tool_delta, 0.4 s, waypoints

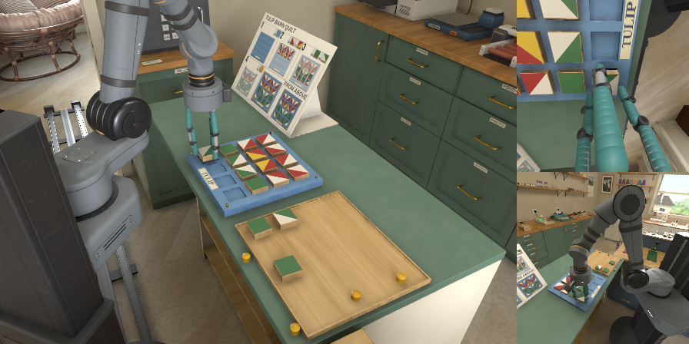R -142 621 974, 0 100 0, -34 0 -94, 54. Base. Camera 671, 0 58 81, 100 0 0

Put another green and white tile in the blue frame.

R500499508500500501491 B500500500
